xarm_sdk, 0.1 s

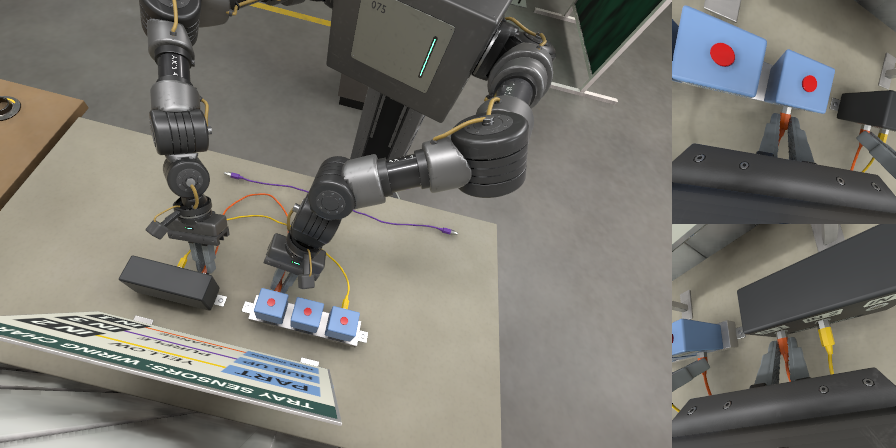R 732 -105 54, 43 35 -83, 30 -92 -24, 13. L 682 52 54, 43 -11 -89, 30 -92 26, 13. Base. Camera 854 190 759, -46 -14 -88, -50 86 13
right.set_servo_cartesian([731.8, -104.9, 54.0, -163.9, -29.9, 9.6])
right.set_gripper_position(101)
left.set_servo_cartesian([681.6, 51.8, 54.1, 163.8, -21.3, 24.0])
left.set_gripper_position(101)
base.move(0.0, 0.0, 0.0)

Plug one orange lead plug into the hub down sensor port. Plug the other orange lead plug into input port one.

right.set_servo_cartesian([729.3, -105.9, 53.8, -164.0, -29.8, 9.6])
right.set_gripper_position(217)
left.set_servo_cartesian([679.1, 50.8, 53.9, 163.9, -21.3, 24.0])
left.set_gripper_position(217)
base.move(0.1, 0.0, 0.0)
